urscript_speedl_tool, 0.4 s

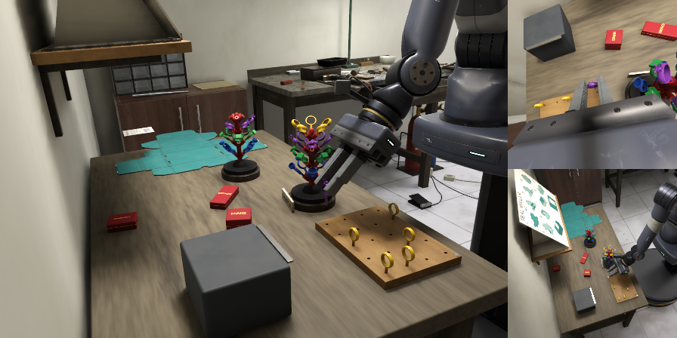R 108 263 588, -66 71 -25, -36 -1 93, 21. Base. Camera 1151, -2 36 93, 100 6 0

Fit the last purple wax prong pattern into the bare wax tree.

speedl(in_tool([0.116, 0.044, -0.050, -0.22, -0.10, -0.06]), a=5)
rq_move(208)
set_base([0.000, 0.000, 0.000])
